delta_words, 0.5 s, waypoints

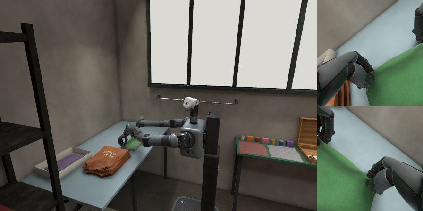R -281 842 1812, 6 99 -9, -94 9 34, 4, tips 18 40 121, 25 60 124, 6 61 124, -13 56 121. L -359 838 1636, 9 100 2, 94 -8 -34, 2, tips 18 -41 121, 25 -59 124, 6 -59 124, -13 -55 121. Base. Camera 1680, 0 26 97, 100 1 0

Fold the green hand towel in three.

R right 11 up 24 near 4 tipright 1 close 4t501509497i499492497m500496498r500500500 L right 13 up 25 near 5 tipright 1 close 2t501488496i499509496m500504498r500501500 B500500500
